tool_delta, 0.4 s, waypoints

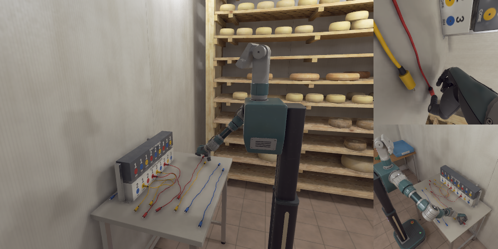R 114 717 1631, 21 72 67, -95 0 30, 14, tips 17 27 106, 17 68 108, 6 44 74, -10 40 66, -21 39 60. Base. Camera 733, -1 27 96, 100 2 0

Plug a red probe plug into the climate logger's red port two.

R512500513501500501500t501500501i500500500m500500500l500500500 B500500500
